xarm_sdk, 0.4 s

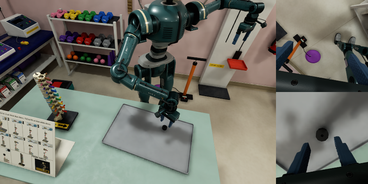R 460 -247 77, 0 0 -100, -96 -27 0, 48. L 294 469 366, 1 0 -100, 0 -100 0, 110. Base. Camera 820 -665 840, -61 36 -70, 49 87 2
right.set_servo_cartesian([460.2, -247.1, 76.9, -180.0, 0.0, -74.2])
right.set_gripper_position(374)
left.set_servo_cartesian([293.6, 469.1, 365.9, 179.9, -0.5, 0.3])
left.set_gripper_position(850)
base.move(0.0, 0.0, 0.0)

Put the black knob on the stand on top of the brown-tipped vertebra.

right.set_servo_cartesian([460.4, -247.3, 46.6, -180.0, -0.1, -74.2])
base.move(-0.2, 0.1, 0.0)
